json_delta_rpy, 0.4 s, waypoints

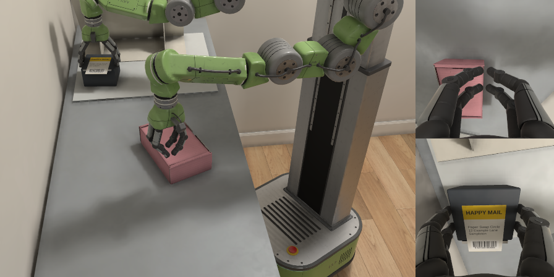R 540 -580 86, 0 0 -100, -83 56 0, 114, tips 18 -66 149, 18 64 149, -18 64 148, -18 -66 149. L 624 32 134, 2 -1 -100, 100 -9 3, 5, tips 18 11 146, 18 -10 147, -18 -10 146, -18 10 146. Base. Camera 1112 910 987, -45 -63 -63, -82 58 0

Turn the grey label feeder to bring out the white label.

{"right": {"position": {"x": -0.5, "y": 1.4, "z": -0.3}, "rotation": {"roll": 0.0, "pitch": -0.1, "yaw": 0.5}, "grip": 0.92, "thumb": {"thumb_x": 0.0, "thumb_y": -1.8, "thumb_z": -0.3}, "index": {"index_x": 0.0, "index_y": 1.1, "index_z": 0.0}, "middle": {"middle_x": 0.0, "middle_y": 1.1, "middle_z": 0.0}, "ring": {"ring_x": 0.0, "ring_y": -1.1, "ring_z": 0.0}}, "left": {"position": {"x": -0.8, "y": 1.3, "z": 0.3}, "rotation": {"roll": -0.1, "pitch": -0.1, "yaw": 0.0}, "thumb": {"thumb_x": 0.0, "thumb_y": 0.2, "thumb_z": 0.1}, "index": {"index_x": 0.0, "index_y": 0.0, "index_z": -0.2}, "middle": {"middle_x": 0.0, "middle_y": 0.3, "middle_z": 0.4}, "ring": {"ring_x": 0.0, "ring_y": 0.3, "ring_z": 0.1}}, "base": {"forward": 0.0, "left": 0.5, "turn_left": 0.0}}
